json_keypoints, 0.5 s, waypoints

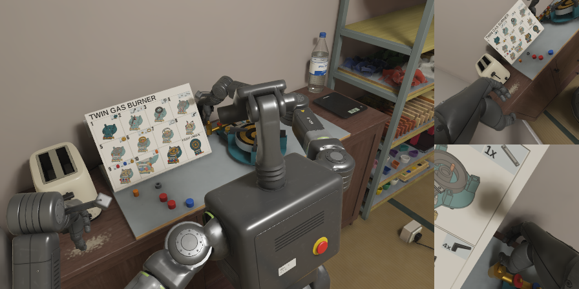R 744 -196 85, 1 16 -99, 100 0 1, 23, tips 18 33 123, 23 71 125, 6 71 125, -10 40 66, -21 39 60. L 217 409 257, 0 0 -100, -97 26 0, 34, tips 15 -23 124, 23 -71 126, 6 -71 126, -10 -40 66, -22 -39 60. Base. Camera -366 374 847, 71 -40 -59, -53 -85 -5
{"right": {"points": [743.2, -215.2, 203.8, 722.3, -196.3, 85.2, 765.5, -196.2, 85.4], "thumb": [17.5, 32.9, 122.5], "index": [23.4, 71.3, 125.3], "middle": [6.1, 71.0, 125.2], "ring": [-10.1, 39.9, 66.0], "little": [-21.3, 38.8, 60.0]}, "left": {"points": [217.4, 408.6, 377.5, 191.5, 415.5, 257.5, 243.2, 401.7, 257.5], "thumb": [15.2, -22.8, 124.2], "index": [23.3, -71.5, 125.5], "middle": [6.5, -71.1, 125.5], "ring": [-10.0, -40.2, 66.0], "little": [-21.6, -38.7, 59.5]}, "base": [0.0, 0.0, 0.000]}

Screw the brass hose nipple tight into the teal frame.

{"right": {"points": [729.1, -226.2, 202.0, 698.9, -207.6, 83.3, 760.9, -207.3, 83.7], "thumb": [10.3, 13.6, 124.5], "index": [23.4, 71.3, 125.2], "ring": [-10.2, 40.0, 66.2], "little": [-21.0, 38.7, 59.9]}, "left": {"points": [216.4, 407.4, 378.0, 190.5, 414.3, 258.0, 242.2, 400.5, 258.0], "thumb": [14.9, -22.0, 124.1], "ring": [-10.0, -40.3, 65.5], "little": [-21.4, -38.7, 59.5]}, "base": [0.0, -0.1, -0.001]}
